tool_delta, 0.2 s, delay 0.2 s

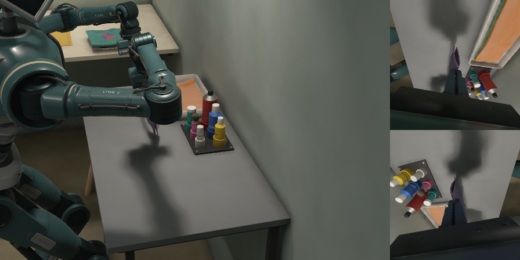R -119 768 1512, 8 95 29, -96 16 -25, 3. L -177 771 1710, 19 96 -22, 96 -14 24, 3. Base. Camera 947, 1 50 86, 100 -2 0

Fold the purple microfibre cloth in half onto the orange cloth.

R408470524507500499501 L592528474493501501501 B500500500
